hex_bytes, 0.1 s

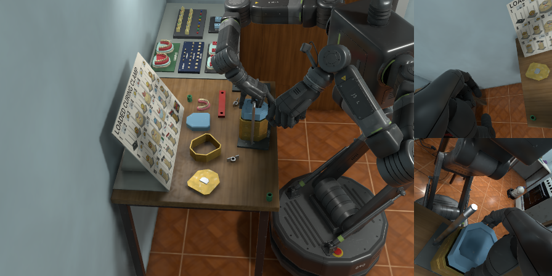R 142 1083 1253, 1 100 -2, 98 -1 -17, 84, tips 15 -4 125, 24 95 126, 6 96 126, -10 42 56, -22 42 51. L 190 865 926, 0 100 -1, 93 1 36, 19, tips 17 -23 107, 17 -71 108, 6 -43 74, -10 -40 66, -22 -39 59. Base. Camera 1219, -2 70 71, 100 3 0

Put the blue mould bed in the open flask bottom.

8027FF826800800800462800800800800800800800800800800800800800800800800800800800800800CEA800800800800800800800800800800800800800800800800800800
